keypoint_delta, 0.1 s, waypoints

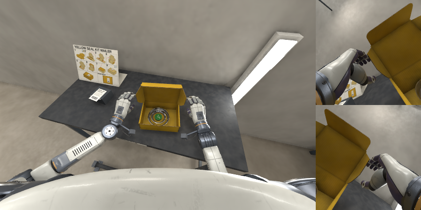R 181 504 372, -12 53 84, -7 -85 52, 52, tips 15 14 124, 22 81 125, 4 80 125, -12 81 122, -27 83 109. L -150 505 401, 26 52 81, -16 85 -50, 52, tips 15 -13 125, 22 -80 125, 4 -80 125, -13 -81 121, -27 -83 109. Base. Head 0 54. Camera 687, 0 81 59, 100 0 0

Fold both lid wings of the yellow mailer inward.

R544487507483508489472503495t500500500i501500500m500499500r500500500l500500500 L458486514516505488526508488t500501499i500500500m500500500r500500500l500500500 B500500500 E501500
